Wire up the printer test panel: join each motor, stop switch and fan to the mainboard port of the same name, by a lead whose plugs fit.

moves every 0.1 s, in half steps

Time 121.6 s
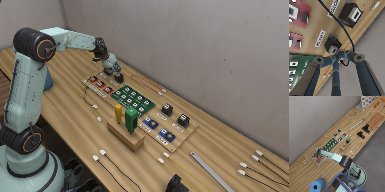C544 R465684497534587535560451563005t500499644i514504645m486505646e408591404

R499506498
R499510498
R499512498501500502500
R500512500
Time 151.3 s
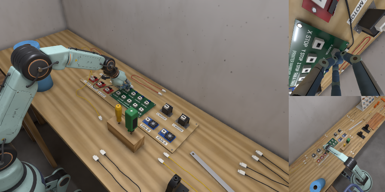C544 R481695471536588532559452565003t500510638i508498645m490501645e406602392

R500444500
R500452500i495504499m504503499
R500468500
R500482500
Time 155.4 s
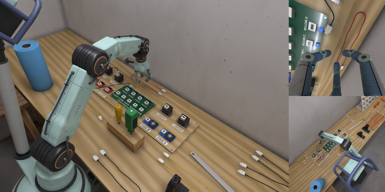C544 R504686480506599510580489559035t500474647i522513647m477513647e455603400

R424512522480512527500
R435526521477512526500
R448538517477510522500
R469544510486506513500
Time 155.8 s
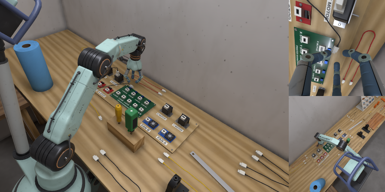C544 R490692484490599494584511553035t500474647i522513647m478513647e456613411

R488542503494504505500
R497528499
R500512500
hold
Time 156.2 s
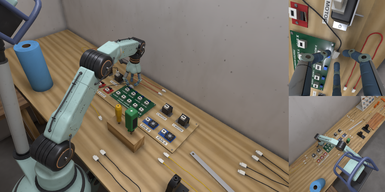C544 R489697484489599493585513551035t500474647i522513647m478513647e457616413

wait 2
R500502500
R500508500
R500512500
R500512500502498499500
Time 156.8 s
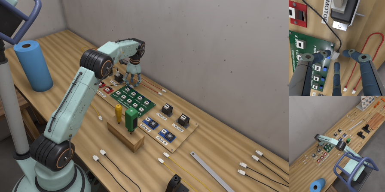C544 R489699484489599493585513551035t500474647i522513647m478513647e457616413

R500510500
R500510500
R500512500
R501510502
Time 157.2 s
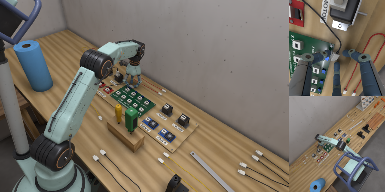C544 R489701484489599494584512552035t500474647i522513647m478513647e457616413

R501508502
R500500500
hold
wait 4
R498500501t500503500i497498500m503498500
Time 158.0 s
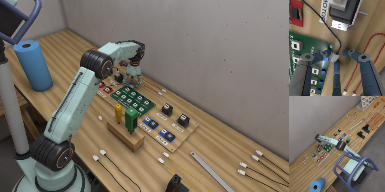C544 R489701484489599494584512552035t500474646i522513647m478513647e457616413

Rt500505500i495497500m504498500
Rm504498500
Rt500505500i495497500m504498500
Rt500505500i495497500m504498500
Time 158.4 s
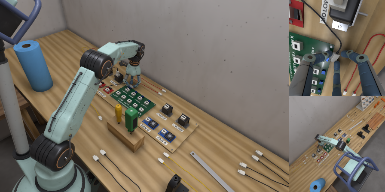C544 R489701484489599494584512552026t500478647i517510647m481511647e457616413

Rt500505500i495497500m504498500
Rt500505500i495497500m505497500
Rt500503500i495497500m501500500
Rt500504498i495497497m504497498
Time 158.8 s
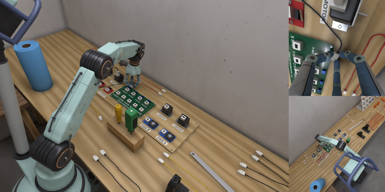C544 R489701484489599494584513552019t500481648i513508648m484509647e457616413

Rt500506497i493496495m507496496
hold
Rt500507497i494496497m507496497
Rt500508497i493495497m507495497
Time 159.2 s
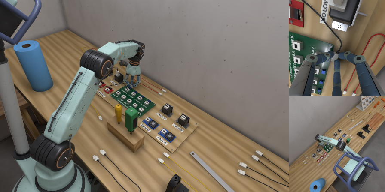C544 R489701484489599494584512552015t500482647i511507646m487508646e457616413

Ri492494496m508495496
Rt500509496i491494495m509494495
Rt500510496i489493494m510493495
Rm511493494
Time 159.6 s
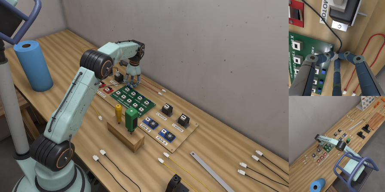C544 R489701484489599494584512552014t500483646i511507646m487508646e457616413

Ri488492493m512492494
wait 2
R500498500
R500492500
R500484500
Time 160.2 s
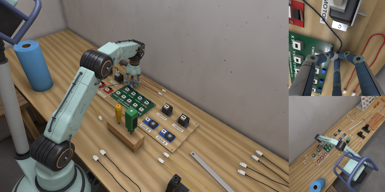C544 R489700484489599494584512552014t500483647i511507646m487508647e457616413

R499480498
R500486500
R500494500
hold
